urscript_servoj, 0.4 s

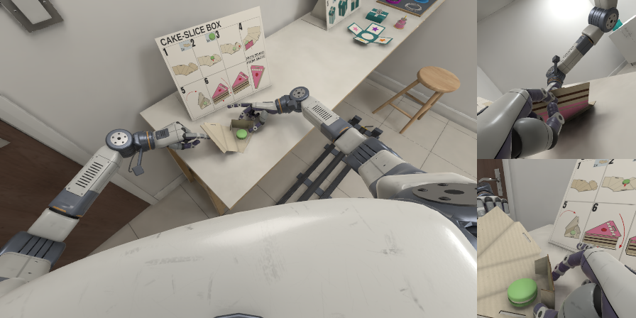R joints 34 36 -38 65 117 -65 -46, 551 -158 813, -30 64 -71, 68 66 31, 76, tips 28 25 123, 24 79 126, 4 153 102, -10 40 66, -21 39 59. L joints 26 38 -43 93 116 -50 -78, 484 53 852, 8 -61 -79, -8 79 -61, 0, tips 33 -78 95, 28 -109 121, 5 -40 64, -10 -37 59, -22 -37 55. Torso joints 700. Base. Head -14 62. Camera 110 -15 1392, 46 -11 -88, -24 -97 0
servoj([0.5896, 0.6206, -0.6703, 1.1416, 2.0350, -1.1382, -0.8093]) # right
rq_move(53) # right
set_thumb([0.028, 0.025, 0.123]) # right
set_index([0.024, 0.079, 0.126]) # right
set_middle([0.004, 0.153, 0.102]) # right
set_ring([-0.010, 0.040, 0.066]) # right
set_little([-0.021, 0.039, 0.059]) # right
servoj([0.4617, 0.6680, -0.7496, 1.6260, 2.0198, -0.8781, -1.3650]) # left
rq_move(255) # left
set_thumb([0.033, -0.078, 0.095]) # left
set_index([0.028, -0.109, 0.121]) # left
set_middle([0.005, -0.040, 0.064]) # left
set_ring([-0.010, -0.037, 0.059]) # left
set_little([-0.022, -0.037, 0.055]) # left
set_torso([0.700])
set_base([0.000, 0.000, 0.0000])
set_head([-0.2392, 1.0834])

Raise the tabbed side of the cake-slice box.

servoj([0.5801, 0.6145, -0.6744, 1.1341, 2.0265, -1.1344, -0.8319]) # right
rq_move(32) # right
set_thumb([0.015, 0.017, 0.125]) # right
set_index([0.024, 0.078, 0.126]) # right
servoj([0.6219, 0.5205, -0.7775, 1.4399, 2.0316, -1.0100, -1.3671]) # left
set_index([0.028, -0.111, 0.121]) # left
set_middle([0.005, -0.040, 0.065]) # left
set_little([-0.022, -0.038, 0.055]) # left
